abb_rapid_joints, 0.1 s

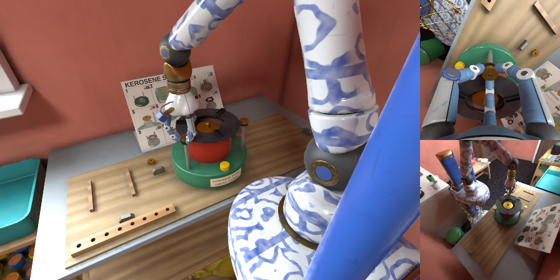R joints -13 15 12 115 -4 51 21, 421 159 987, 0 0 -100, 99 11 0, 22, tips 0 -20 146, 17 8 146, -17 9 146. Torso joints 539. Base. Camera -107 336 1366, 73 -36 -58, -46 -89 -3
MoveAbsJ [-13.0,15.2,12.2,114.6,-3.9,50.6,21.1], vmax, fine, tool0;
g_MoveTo 22.4;
Set_thumb [0.0,-19.7,146.2];
Set_index [16.9,8.1,146.2];
Set_middle [-16.8,9.1,146.5];
Set_torso [539.4];
Set_base [0.0,0.0,0.0];

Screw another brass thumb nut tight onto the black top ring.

MoveAbsJ [-17.1,14.9,7.5,114.5,-2.3,50.6,48.4], vmax, fine, tool0;
g_MoveTo 7.6;
Set_thumb [0.0,-9.7,141.8];
Set_index [2.2,3.5,139.2];
Set_middle [-4.2,1.3,140.1];
Set_base [0.0,0.1,0.0];
